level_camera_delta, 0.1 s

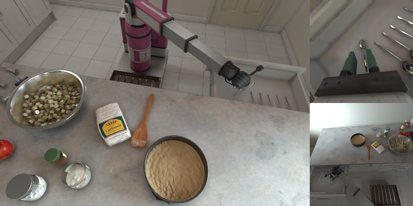R 550 755 640, 58 67 47, 63 0 -78, 28. Camera 857, 2 84 54, 100 -2 0

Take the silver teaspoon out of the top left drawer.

R498541499500499500506
